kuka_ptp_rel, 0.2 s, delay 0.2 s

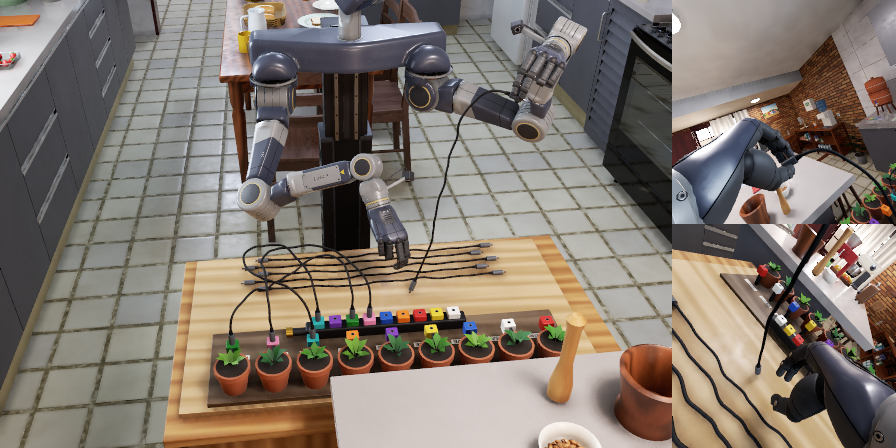R joints 9 55 -68 95 25 -85 49, 496 60 104, 3 3 -100, 94 33 4, 26, tips 15 27 124, 24 67 125, 6 68 125, -9 40 66, -22 39 59. L joints 53 89 -23 73 94 -73 -4, 563 289 556, 50 -55 -66, -67 24 -71, 7, tips 15 -35 125, 23 -57 125, 6 -58 125, -10 -43 56, -22 -42 51. Torso joints 626. Base. Camera 1816 -194 1125, -82 7 -56, 9 100 -2

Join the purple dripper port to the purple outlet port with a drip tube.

R: PTP_REL {A1 -0.82, A2 -1.22, A3 -1.00, A4 -2.23, A5 -2.81, A6 3.83, A7 0.47}
R: GRIP(26.1)
L: GRIP(0.0)
